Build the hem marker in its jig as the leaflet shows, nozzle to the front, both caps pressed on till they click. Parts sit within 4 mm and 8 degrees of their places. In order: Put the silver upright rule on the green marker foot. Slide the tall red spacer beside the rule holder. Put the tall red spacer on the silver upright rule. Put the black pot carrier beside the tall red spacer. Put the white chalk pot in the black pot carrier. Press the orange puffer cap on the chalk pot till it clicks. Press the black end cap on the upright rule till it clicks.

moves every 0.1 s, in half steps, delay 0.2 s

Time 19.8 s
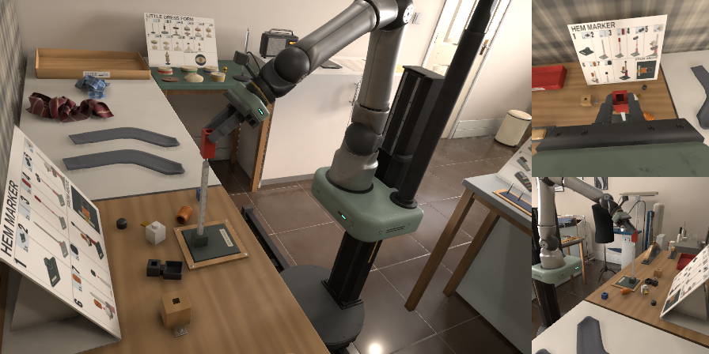C531 R484586431433567466455500589025e585516509

hold
R498512501
R498524501502502499500
R497524499
R500520500
R501520502
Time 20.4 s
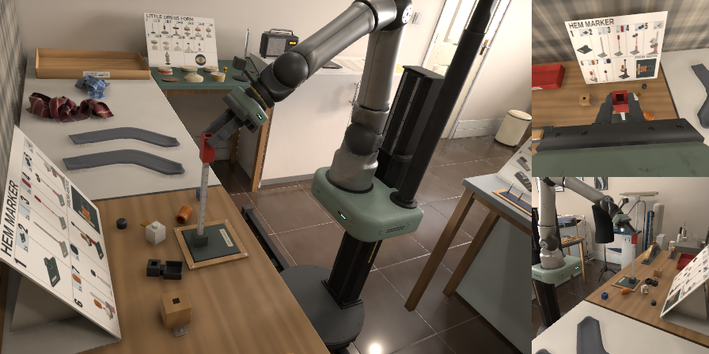C531 R483590431433567467455499589025e584516507

R500524500
R499538498
R500554500
R500570500
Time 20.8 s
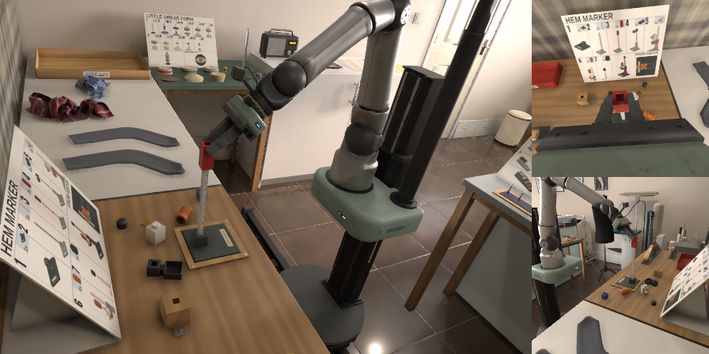C531 R483596431433567467455499590025e582517505

R500576500498500501500
R500570500
R503558501
R501556502
